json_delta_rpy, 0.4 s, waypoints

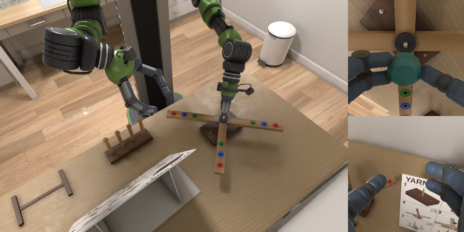R 663 -139 441, 64 51 -57, 62 -79 0, 47, tips 0 -33 146, 12 31 146, -12 32 147. L 544 145 143, 0 -1 -100, 82 -57 0, 27, tips 0 22 129, 12 -22 131, -12 -21 131. Base. Camera 1039 -211 874, -58 17 -80, 33 94 -4

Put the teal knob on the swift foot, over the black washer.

{"right": {"position": {"x": -0.1, "y": -0.3, "z": 0.1}, "thumb": {"thumb_x": 0.0, "thumb_y": 0.1, "thumb_z": 0.0}, "index": {"index_x": 0.0, "index_y": -0.3, "index_z": -0.1}, "middle": {"middle_x": 0.0, "middle_y": 0.1, "middle_z": -0.1}}, "left": {"position": {"x": 2.3, "y": 2.4, "z": -32.2}, "rotation": {"roll": 0.5, "pitch": 2.0, "yaw": 0.0}, "grip": 0.09, "thumb": {"thumb_x": 0.0, "thumb_y": -7.4, "thumb_z": -3.5}, "index": {"index_x": 0.0, "index_y": 6.6, "index_z": -2.6}, "middle": {"middle_x": 0.0, "middle_y": 6.7, "middle_z": -2.3}}, "base": {"forward": 0.1, "left": -0.1, "turn_left": 0.0}}
